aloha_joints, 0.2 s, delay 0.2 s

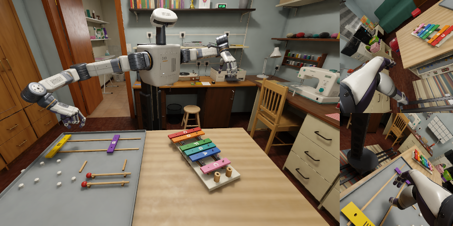R joints 103 129 -102 79 117 -100 -111, 107 -652 124, 1 0 -100, 43 90 1, 38, tips 15 21 125, 24 74 125, 6 73 125, -10 40 66, -21 39 60. L joints 98 68 -76 129 -95 74 -144, 450 201 309, 0 0 -100, -88 48 0, 96, tips 15 12 123, 21 -106 124, 4 -106 125, -13 -107 122, -28 -104 102. Torso joints 709. Base. Camera 935 -762 533, -65 62 -45, 69 72 -1
[1.716, 1.182, -1.319, 2.258, -1.651, 1.300, -2.517, 1.00, 0.015, 0.012, 0.123, 0.021, -0.106, 0.124, 0.004, -0.106, 0.125, -0.013, -0.107, 0.122, -0.028, -0.104, 0.102, 1.795, 2.249, -1.787, 1.386, 2.045, -1.754, -1.939, 0.39, 0.015, 0.021, 0.125, 0.024, 0.074, 0.125, 0.006, 0.073, 0.125, -0.010, 0.040, 0.066, -0.021, 0.039, 0.060, 0.709, 0.000, 0.000, 0.000]

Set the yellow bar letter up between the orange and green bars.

[1.716, 1.181, -1.319, 2.256, -1.651, 1.301, -2.517, 1.00, 0.015, 0.012, 0.123, 0.021, -0.106, 0.124, 0.004, -0.106, 0.125, -0.013, -0.107, 0.122, -0.028, -0.104, 0.102, 1.868, 2.204, -1.888, 0.985, 2.032, -1.731, -2.071, 0.39, 0.015, 0.020, 0.125, 0.024, 0.074, 0.125, 0.006, 0.074, 0.125, -0.010, 0.040, 0.066, -0.021, 0.039, 0.060, 0.709, 0.000, 0.000, 0.000]
